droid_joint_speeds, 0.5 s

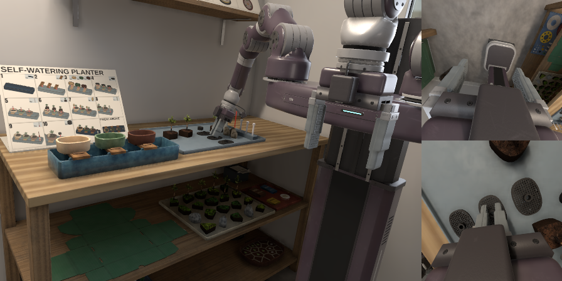R joints 118 62 37 48 32 44 -129, -80 -625 26, 37 -9 -93, -26 -97 -1, 15. L joints -4 14 20 117 0 30 4, 377 167 252, 0 0 -100, 0 -100 0, 94. Torso joints 842. Base. Camera 850 383 380, -65 -71 -27, -76 65 10

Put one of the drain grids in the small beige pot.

[-0.02, -0.32, 0.07, 0.20, -0.02, 0.03, 0.05, 0.89, 0.00, 0.00, 0.00, 0.00, 0.00, 0.00, 0.00, 0.00, 0.000, 0.000, 0.000, 0.000]
